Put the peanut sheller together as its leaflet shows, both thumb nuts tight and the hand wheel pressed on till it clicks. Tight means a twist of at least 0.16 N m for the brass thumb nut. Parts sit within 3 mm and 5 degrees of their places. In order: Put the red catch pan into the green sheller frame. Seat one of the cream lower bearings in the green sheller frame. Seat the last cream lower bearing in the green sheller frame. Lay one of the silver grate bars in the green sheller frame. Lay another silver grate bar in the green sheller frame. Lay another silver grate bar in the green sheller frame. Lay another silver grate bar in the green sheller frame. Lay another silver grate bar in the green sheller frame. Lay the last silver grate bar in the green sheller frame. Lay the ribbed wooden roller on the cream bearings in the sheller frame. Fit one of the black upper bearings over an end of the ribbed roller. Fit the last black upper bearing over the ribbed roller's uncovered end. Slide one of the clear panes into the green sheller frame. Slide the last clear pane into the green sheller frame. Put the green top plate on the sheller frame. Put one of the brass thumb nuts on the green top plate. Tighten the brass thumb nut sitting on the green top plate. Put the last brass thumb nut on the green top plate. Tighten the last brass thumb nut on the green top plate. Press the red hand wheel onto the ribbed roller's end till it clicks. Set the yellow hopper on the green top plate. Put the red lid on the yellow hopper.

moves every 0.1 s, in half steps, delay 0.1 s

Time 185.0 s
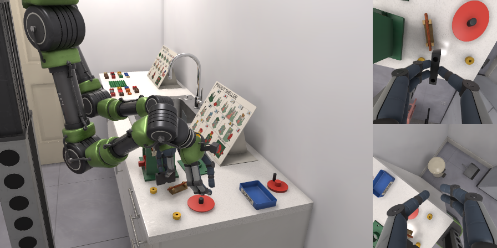C523 R516625431539591485450507414021t500481646i512518646m488519646e422619464 L483645492498600506541507409010t500513644i512486647m488486647e409610552

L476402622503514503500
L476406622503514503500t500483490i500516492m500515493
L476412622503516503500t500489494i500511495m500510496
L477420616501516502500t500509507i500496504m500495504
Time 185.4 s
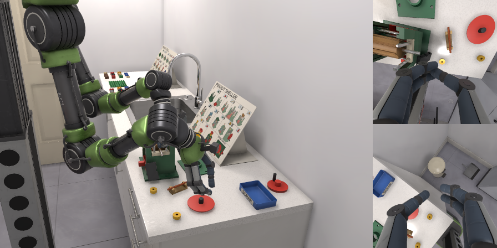C523 R516625431539591485450507414021t500481646i512518646m488519646e422619464 L480631509497600507534507406000t500500639i512497643m488496642e407612558

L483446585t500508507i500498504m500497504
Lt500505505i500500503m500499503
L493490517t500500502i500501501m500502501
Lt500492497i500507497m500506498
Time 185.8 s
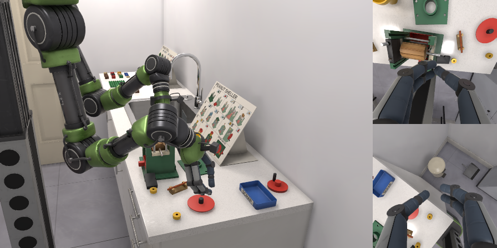C523 R516625431539591485450507414021t500481646i512518646m488519646e422619464 L478622522497600507529508405000t500507645i512495647m488494647e407613563

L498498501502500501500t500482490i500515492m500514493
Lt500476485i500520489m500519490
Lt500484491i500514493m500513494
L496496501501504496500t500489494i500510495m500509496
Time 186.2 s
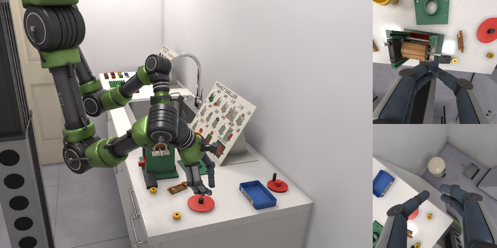C523 R516625431539591485450507414021t500481646i512518646m488519646e422619464 L478622522497600508529509405000t500501643i512499645m488498645e408613563

L494486500504518480500t500502498i500498499m500497499
L492478498509536463500t500522502i500478502m500479502
L490472493516552448500t500531503i500468502m500471502
L489470488522564442500t500531503i500470502m500471502
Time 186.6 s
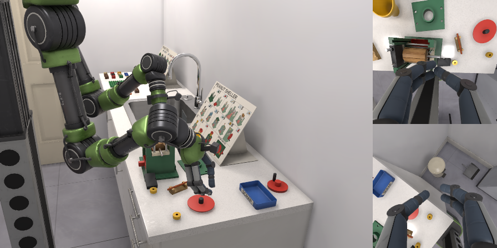C523 R516625431539591485450507414021t500481646i512518646m488519646e422619464 L478620522515598511514509401020t500519645i512482647m488482647e404614563

L490474486528570442500t500518501i500482500
L490478484532574443500
L491482483535574446500
L491484481537576448500i500500499m500500499
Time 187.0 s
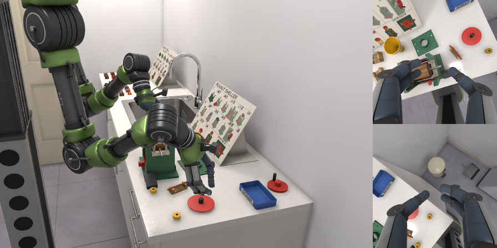C523 R516625431539591485450507414021t500481646i512518646m488519646e422619464 L477616519551585513480527406055t500536646i512465647m488465647e395617564

L492488479540576451500
L492492477544576453500
L492496477545576455500
L492500477548576458500
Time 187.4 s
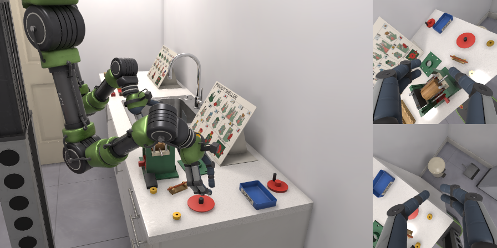C523 R516625431539591485450507414021t500481646i512518646m488519646e422619464 L477614515576565503455556431054t500537646i512465646m488465646e387619567

L492502477550576461500
L492504477551576461500
L492508477553576464500
L494510477554576466500
